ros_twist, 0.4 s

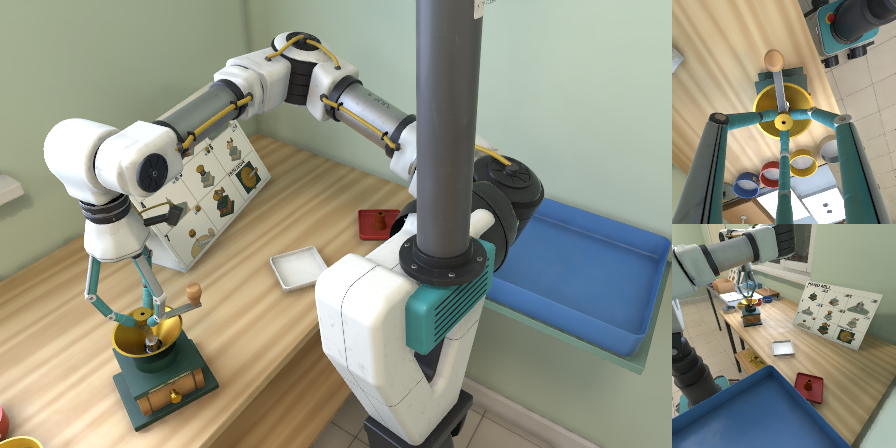R 419 172 181, 0 0 -100, -65 76 0, 22, tips 0 -17 198, 14 8 199, -15 10 199. Base. Camera -174 364 788, 54 -58 -61, -73 -68 0

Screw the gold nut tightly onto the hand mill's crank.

twist: {linear: {x: 0.000, y: 0.000, z: -0.001}, angular: {x: 0.00, y: -0.01, z: -2.04}}
gripper: {position: 0.007}
thumb: {thumb_x: 0.000, thumb_y: 0.000, thumb_z: 0.000}
index: {index_x: 0.000, index_y: 0.000, index_z: 0.000}
middle: {middle_x: 0.000, middle_y: 0.000, middle_z: 0.000}
cmd_vel: {linear: {x: 0.000, y: 0.000}, angular: {z: 0.000}}
